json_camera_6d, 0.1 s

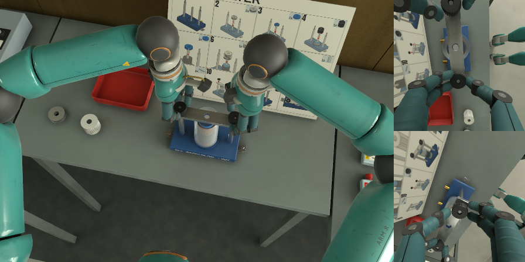R 83 -32 822, -12 38 92, 31 89 -33, 30, tips 0 -24 144, 12 24 146, -12 22 147. L -39 -53 833, 11 43 90, -34 86 -37, 20, tips 0 19 145, 12 -18 146, -12 -19 146. Base. Camera 905, 0 -41 -91
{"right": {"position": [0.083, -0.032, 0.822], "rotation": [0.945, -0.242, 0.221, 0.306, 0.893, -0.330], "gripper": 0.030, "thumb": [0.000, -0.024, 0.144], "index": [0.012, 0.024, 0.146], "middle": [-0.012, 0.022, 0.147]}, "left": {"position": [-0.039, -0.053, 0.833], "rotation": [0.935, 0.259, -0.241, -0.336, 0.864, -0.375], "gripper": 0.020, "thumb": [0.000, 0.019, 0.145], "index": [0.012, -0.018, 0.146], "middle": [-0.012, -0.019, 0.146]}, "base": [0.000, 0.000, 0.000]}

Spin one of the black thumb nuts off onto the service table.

{"right": {"position": [0.084, -0.032, 0.822], "rotation": [0.976, 0.213, 0.041, -0.179, 0.899, -0.399], "gripper": 0.033, "thumb": [0.000, -0.025, 0.145], "index": [0.012, 0.024, 0.146], "middle": [-0.012, 0.025, 0.146]}, "left": {"position": [-0.039, -0.053, 0.832], "rotation": [0.983, -0.182, -0.040, 0.146, 0.886, -0.440], "gripper": 0.005, "thumb": [0.000, -0.001, 0.136], "index": [0.012, -0.003, 0.140], "middle": [-0.012, -0.003, 0.141]}, "base": [0.000, 0.000, 0.000]}
